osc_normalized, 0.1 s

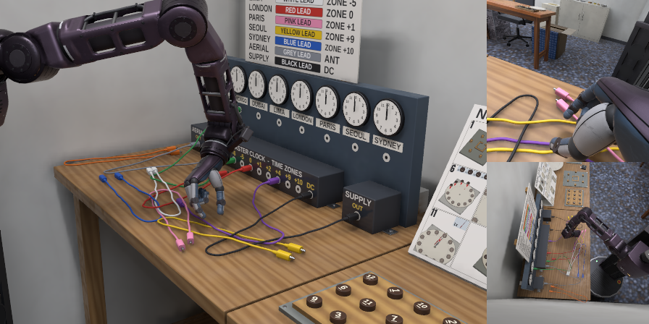R 59 -516 43, -39 -33 -86, -68 73 3, 16, tips 12 19 105, 13 60 105, 5 37 62, -8 34 55, -18 33 50. Base. Camera -995 -724 492, 94 13 -31, 13 -99 0

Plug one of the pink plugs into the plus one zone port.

[-0.013, 0.042, 0.007, -0.038, 0.034, -0.170, 0.61, 0.000, 0.000, 0.000, 0.000, 0.000, 0.000, 0.000, 0.000, 0.000, 0.000, 0.000, 0.000, 0.000, 0.000, 0.000, 0.000, 0.000, 0.000]
